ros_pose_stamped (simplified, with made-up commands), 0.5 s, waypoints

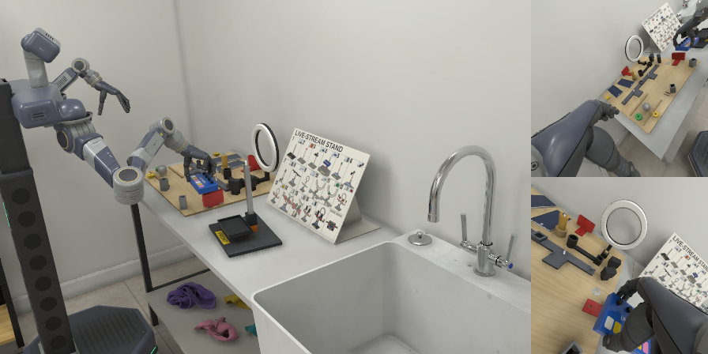R 471 -271 132, 1 0 -100, 99 -12 1, 66, tips 15 4 125, 23 85 125, 7 86 125, -10 42 56, -22 42 51. L 348 329 292, -8 -16 -98, -91 42 0, 96, tips 15 12 123, 21 -106 124, 4 -106 125, -12 -107 122, -28 -104 102. Base. Camera -235 -2038 828, 45 82 -36, 86 -51 -8
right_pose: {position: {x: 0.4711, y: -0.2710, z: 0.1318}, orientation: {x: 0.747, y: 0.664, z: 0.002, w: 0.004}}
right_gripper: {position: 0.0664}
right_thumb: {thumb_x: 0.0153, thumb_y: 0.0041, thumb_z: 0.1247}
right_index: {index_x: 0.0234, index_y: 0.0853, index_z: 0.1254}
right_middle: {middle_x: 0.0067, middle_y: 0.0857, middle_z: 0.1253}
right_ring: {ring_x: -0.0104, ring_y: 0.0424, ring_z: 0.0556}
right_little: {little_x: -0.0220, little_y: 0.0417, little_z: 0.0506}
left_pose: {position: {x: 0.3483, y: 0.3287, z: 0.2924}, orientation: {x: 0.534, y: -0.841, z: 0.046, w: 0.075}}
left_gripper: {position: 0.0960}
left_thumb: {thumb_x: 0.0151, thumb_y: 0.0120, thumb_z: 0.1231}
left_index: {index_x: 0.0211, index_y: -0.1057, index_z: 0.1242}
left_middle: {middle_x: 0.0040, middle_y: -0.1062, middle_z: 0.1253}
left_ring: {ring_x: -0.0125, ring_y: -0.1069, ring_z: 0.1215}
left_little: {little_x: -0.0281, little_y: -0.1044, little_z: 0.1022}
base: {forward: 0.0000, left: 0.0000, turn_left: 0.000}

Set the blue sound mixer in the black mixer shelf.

right_pose: {position: {x: 0.4632, y: -0.4564, z: 0.1362}, orientation: {x: 0.762, y: 0.647, z: 0.003, w: 0.009}}
right_gripper: {position: 0.0519}
right_thumb: {thumb_x: 0.0161, thumb_y: 0.0310, thumb_z: 0.1227}
right_index: {index_x: 0.0224, index_y: 0.0717, index_z: 0.1245}
right_middle: {middle_x: 0.0064, middle_y: 0.0721, middle_z: 0.1230}
right_ring: {ring_x: -0.0106, ring_y: 0.0427, ring_z: 0.0555}
right_little: {little_x: -0.0212, little_y: 0.0409, little_z: 0.0512}
left_pose: {position: {x: 0.3482, y: 0.3284, z: 0.2927}, orientation: {x: 0.534, y: -0.841, z: 0.046, w: 0.074}}
base: {forward: 0.0000, left: -0.0002, turn_left: 0.000}
